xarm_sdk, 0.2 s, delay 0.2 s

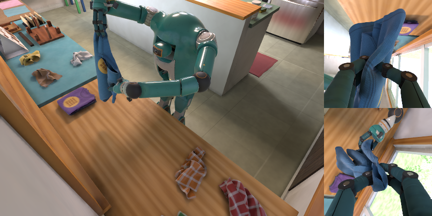R 499 -30 1331, 41 41 -81, 63 52 58, 0, tips 0 -5 142, 12 9 145, -12 7 145. L 534 36 1085, -6 -89 -44, 100 -4 -6, 0, tips 0 2 141, 12 -7 145, -12 -8 145. Base. Camera 884 777 1761, -46 -49 -74, -72 69 0
right.set_servo_cartesian([498.8, -30.4, 1331.3, 144.6, -2.1, 131.4])
right.set_gripper_position(0)
right.move_thumb(0.0, -4.7, 142.0)
right.move_index(11.5, 9.0, 145.2)
right.move_middle(-11.5, 7.5, 144.8)
left.set_servo_cartesian([533.7, 35.7, 1085.3, -172.4, 63.5, 94.7])
left.set_gripper_position(0)
left.move_thumb(0.0, 2.5, 140.9)
left.move_index(11.5, -6.9, 144.6)
left.move_middle(-11.5, -7.7, 144.9)
base.move(0.0, 0.0, 0.0)

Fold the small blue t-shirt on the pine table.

right.set_servo_cartesian([497.7, -39.3, 1312.3, 145.5, -5.5, 123.8])
right.set_gripper_position(3)
right.move_thumb(0.0, 16.3, 129.0)
right.move_index(11.5, -11.0, 135.2)
right.move_middle(-11.5, -11.7, 134.8)
left.set_servo_cartesian([529.0, 67.5, 1109.8, -181.9, 55.7, 88.9])
left.move_thumb(0.0, -16.4, 128.9)
left.move_index(11.5, 10.9, 135.4)
left.move_middle(-11.5, 11.4, 134.9)
base.move(-0.1, 0.0, 0.0)
